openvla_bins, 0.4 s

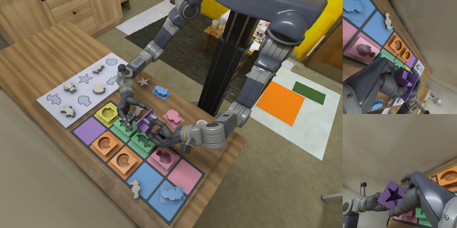R -118 15 693, 78 55 -30, -63 64 -45, 63, tips 15 -6 124, 15 99 125, 6 44 74, -10 40 66, -22 39 60. L -80 44 671, -78 -56 29, 37 -78 -51, 23, tips 15 -21 124, 14 -71 125, 6 -45 62, -10 -43 55, -22 -42 51. Base. Camera 783, 6 -53 -84

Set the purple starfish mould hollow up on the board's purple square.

134 132 127 134 129 128 183 128 125 127 128 131 127 128 128 128 128 128 128 128 128 128 128 128 128 128 128 128 20 128 128 128 128 128 128 128 128 128 128 128 128 128 128 128 128 128 128
